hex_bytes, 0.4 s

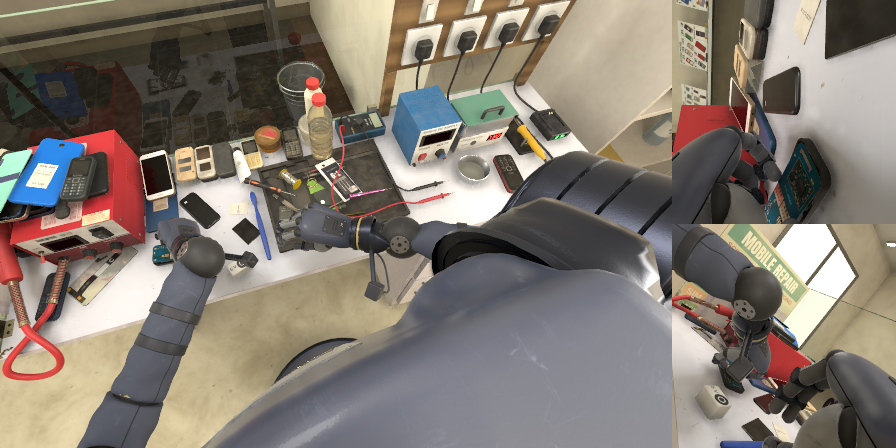R -90 575 260, -63 77 14, -75 -64 16, 18, tips 15 30 124, 24 63 125, 7 63 125, -10 40 66, -22 39 59. L -355 649 271, -63 76 -13, 20 0 -98, 22, tips 17 -21 107, 17 -71 108, 6 -45 63, -10 -42 56, -22 -41 51. Base. Head -35 62. Camera 661, 0 89 46, 100 0 0

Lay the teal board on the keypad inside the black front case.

800800800800800800CEF80080080080080080080080080080080080080080080081E80180D800800800EE2800800800800800800800800800800800800800800800800800800800800
